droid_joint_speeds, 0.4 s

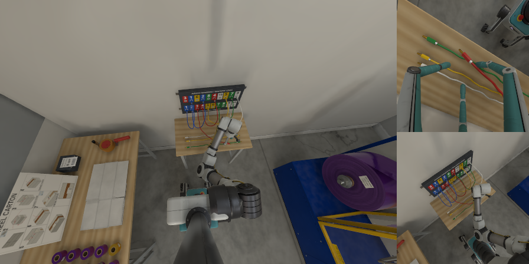R joints 26 -22 23 107 -30 -115 -122, 487 -284 71, 11 1 -99, -3 100 0, 72, tips 0 -43 200, 37 21 200, -36 21 200. Torso joints 432. Base. Camera 44 -9 1137, 44 -4 -89, -9 -100 0

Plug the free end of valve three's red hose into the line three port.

[0.01, -0.02, 0.02, 0.00, -0.03, 0.01, -0.02, 0.59, 0.000, 0.000, 0.000, 0.000, 0.000, 0.000, 0.000, 0.000, 0.000, -0.001, 0.000, 0.000, 0.000]
